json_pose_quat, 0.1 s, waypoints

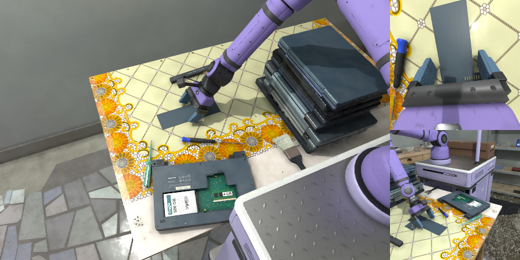R 768 232 21, 0 59 -81, 100 0 0, 87. Camera 214 471 798, 50 -24 -83, -39 -92 4
{"arm": {"position": [0.768, 0.232, 0.021], "rotation": [0.220, -0.671, -0.673, -0.219], "gripper": 0.087}}

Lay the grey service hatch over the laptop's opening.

{"arm": {"position": [0.768, 0.233, 0.019], "rotation": [0.219, -0.673, -0.672, -0.219], "gripper": 0.079}}
